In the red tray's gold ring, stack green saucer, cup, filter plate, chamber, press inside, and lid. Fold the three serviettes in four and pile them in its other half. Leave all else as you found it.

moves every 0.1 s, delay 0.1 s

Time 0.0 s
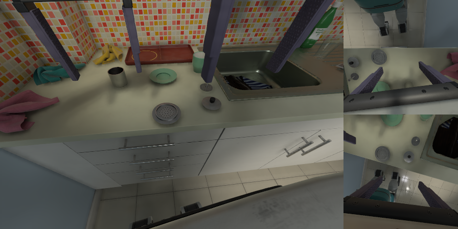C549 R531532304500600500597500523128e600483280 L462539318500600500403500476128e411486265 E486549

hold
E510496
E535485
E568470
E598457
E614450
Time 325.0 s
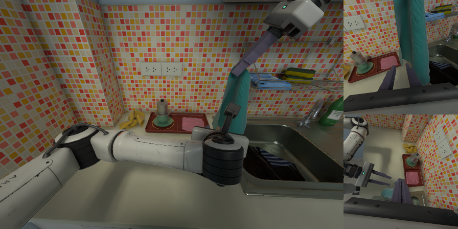C531 R547523350454585526528485595002e600495266 L539572344529544585595500468036e447553305 E503531

hold
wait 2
L501501503e499495501
L502503506e500492501
L503505510e500490501
L504506512e501487501
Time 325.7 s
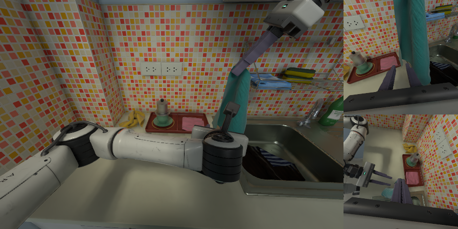C531 R547523350454585526528485595002e600495267 L540572345529543585595499468036e447551305 E503531

L505507515e501487501
L506508516e502485501
Re499499501 L505508515e503485500
L504507514e504487500
L503504511e502490500
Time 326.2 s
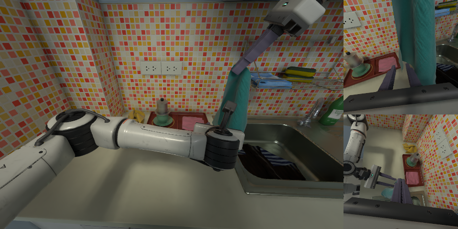C531 R547522350454585526528485595002e600494267 L542576353529544585595500468036e448543305 E503531

Re501499500 L502504506e503493500
Re499500500 L501502503e502495500
hold
hold
hold
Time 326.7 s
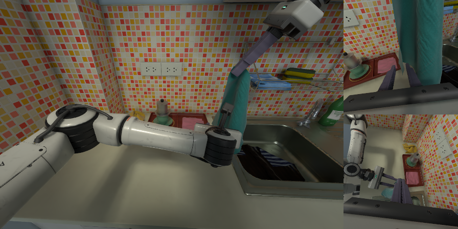C531 R547523350454585526528485595002e600495266 L543579357530544585595499467036e449540305 E503531

L500500500
L500500500500500500494
hold
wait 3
L500500500500500500494
hold
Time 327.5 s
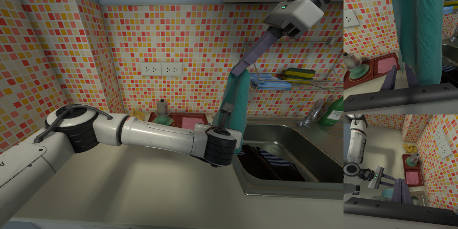C531 R547523350454585526528485595002e600495266 L543578357530544585595499467030e449540305 E503531

L500500500500500500494
hold
L500500500500500500494
hold
L500500500500500500496
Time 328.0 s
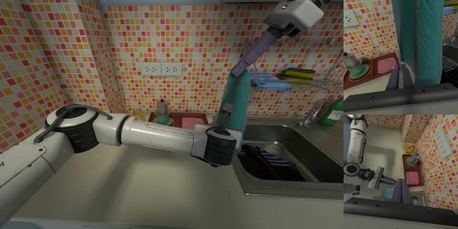C531 R547523350454585526528485595002e600495266 L543578357530544585595499467012e449540305 E503531

hold
L500500500500500500497
hold
hold
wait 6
L498500500499501500500
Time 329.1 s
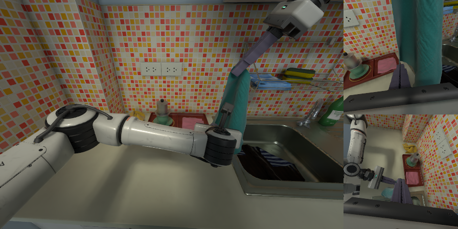C531 R547523350454585526528485595002e600495266 L543578357530544585595499467002e449540305 E503531

R500501501500499501500 L496499500499503501500
R499503501500499502500 L493499500498505501500
R498504501501499503500 L491499501497506501500
R498504501501498505500 L488498501497508502500
R498504501501498506500 L484498500496511503500
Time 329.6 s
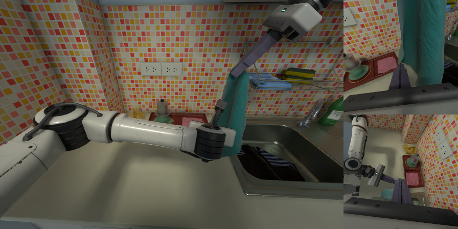C531 R547524350452584526527485595002e601496266 L541578357535546582592500461002e443539306 E503531

R498505501502498506500 L482498500495513503500
R497506501502498506500 L480497500495514503500
R497506501502497507500 L479497499495514503500
R498507502502497508500 L479496499495514504500
R497507502502497507500 L479495500495513505500e471482490
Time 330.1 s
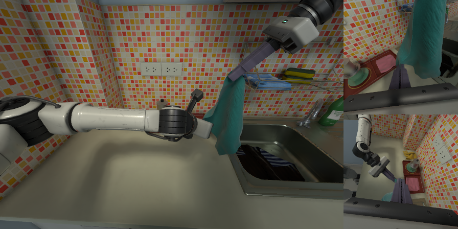C531 R546527351441576527524485596002e607501266 L530577357549555567580501440002e422535304 E503531

R497506502502498507500 L479493501495513506500
R496505502502498507500 L478491501496513507500
R497505503502498506500 L478490501496512508500
R497505504502498506500 L478489502496511509500
R496505504502498506500 L478488502496512510500
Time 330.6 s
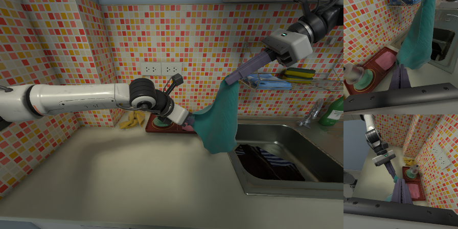C531 R544530352431567526522484596002e612508266 L518572357556566549563503423002e410526299 E503531

R495505504503498506500 L478488502496512510500
R495506503503497506500 L478487501497511510500
R496506503503497506500 L477486501497511510500
R496505504503497507500 L478485502497511511500
R496505505502498507500 L479484503498511511500
